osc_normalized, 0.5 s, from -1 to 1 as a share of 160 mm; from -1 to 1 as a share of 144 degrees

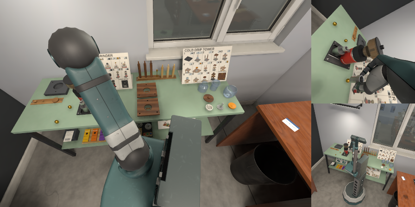R 459 -369 218, -10 -39 -92, 97 -24 -1, 11, tips 15 29 124, 16 64 126, 7 45 63. Base. Head -77 54. Camera -44 102 861, 13 -57 -81, -98 -22 0

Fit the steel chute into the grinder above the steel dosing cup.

[0.597, 0.311, -0.017, 0.000, -0.002, 0.067, 1.00, 0.000, 0.000, 0.000, 0.000, 0.000, 0.000, 0.000, 0.000, 0.000, 0.000, 0.000, 0.000, 0.000, 0.000]
